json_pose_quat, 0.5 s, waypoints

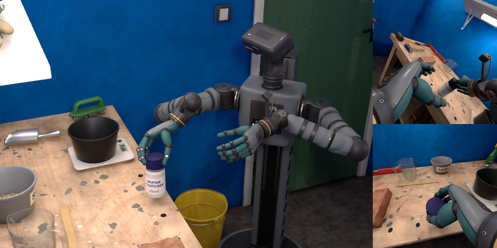R 592 -226 1032, 58 19 -79, 32 -95 1, 46, tips 16 19 124, 21 77 125, 4 81 125, -13 76 122, -28 74 109. L 475 -50 1075, 33 -90 -27, -94 -33 -4, 85, tips 15 3 125, 21 -98 126, 4 -98 126, -12 -99 122, -28 -99 105. Camera 1789 399 1868, -81 -35 -47, -39 92 0
{"right": {"position": [0.592, -0.226, 1.032], "rotation": [0.050, -0.933, -0.155, -0.322], "gripper": 0.046, "thumb": [0.016, 0.019, 0.124], "index": [0.021, 0.077, 0.125], "middle": [0.004, 0.081, 0.125], "ring": [-0.013, 0.076, 0.122], "little": [-0.028, 0.074, 0.109]}, "left": {"position": [0.475, -0.050, 1.075], "rotation": [0.337, 0.643, -0.468, 0.504], "gripper": 0.085, "thumb": [0.015, 0.003, 0.125], "index": [0.021, -0.098, 0.126], "middle": [0.004, -0.098, 0.126], "ring": [-0.012, -0.099, 0.122], "little": [-0.028, -0.099, 0.105]}}

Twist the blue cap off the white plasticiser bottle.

{"right": {"position": [0.557, -0.253, 1.004], "rotation": [0.026, -0.943, -0.086, -0.322], "gripper": 0.031, "thumb": [0.018, 0.068, 0.102], "index": [0.020, 0.049, 0.118], "middle": [0.005, 0.063, 0.121], "ring": [-0.012, 0.068, 0.120]}, "left": {"position": [0.522, -0.149, 1.037], "rotation": [0.396, 0.546, -0.463, 0.575], "gripper": 0.088, "thumb": [0.015, 0.005, 0.124], "index": [0.021, -0.099, 0.125], "middle": [0.004, -0.099, 0.125], "ring": [-0.013, -0.099, 0.122], "little": [-0.028, -0.099, 0.106]}}
